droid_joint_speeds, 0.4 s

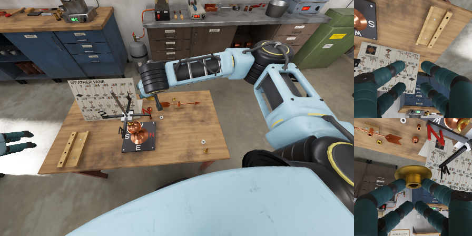R joints 91 31 -92 117 49 -83 -6, 518 -40 415, 66 5 -75, -9 100 -1, 19, tips 19 -17 131, 19 19 132, -19 10 129, -19 -7 129. L joints 105 105 -102 126 77 -67 -65, 434 423 397, 50 0 -87, -1 100 0, 21, tips 19 19 131, 19 -19 131, -19 -19 131, -19 19 131. Torso joints 796. Base. Camera 119 -22 782, 51 -18 -84, -34 -94 0

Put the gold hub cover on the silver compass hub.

[0.19, -0.47, 0.27, -0.54, 0.35, 0.09, -0.53, 0.96, 0.000, 0.000, 0.000, 0.000, 0.000, 0.000, 0.000, 0.000, 0.000, 0.000, 0.000, 0.000, 0.00, 0.00, 0.00, 0.00, 0.00, 0.00, 0.00, 0.81, 0.000, 0.000, 0.000, 0.000, 0.000, 0.000, 0.000, 0.000, 0.000, 0.000, 0.000, 0.000, 0.000, 0.000, 0.000, 0.000]
